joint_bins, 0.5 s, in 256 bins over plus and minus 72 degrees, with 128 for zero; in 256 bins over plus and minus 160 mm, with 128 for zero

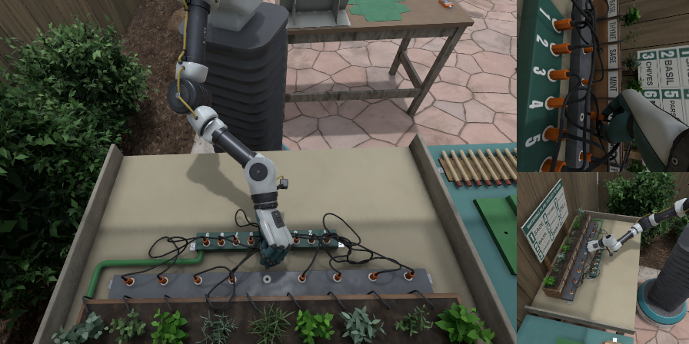R joints 2 45 69 -14 -42 25, 403 -708 89, -13 -69 -72, 94 -31 13, 0, tips 15 41 123, 16 54 124, 6 44 67, -10 42 59, -22 41 54. Torso joints 455. Base. Camera 490 -871 758, -27 50 -83, 91 42 -4

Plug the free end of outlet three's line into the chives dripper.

128 130 133 133 122 121 0 128 128 128 128 128 128 128 128 128 128 128 128 128 128 128 128 128 128 128
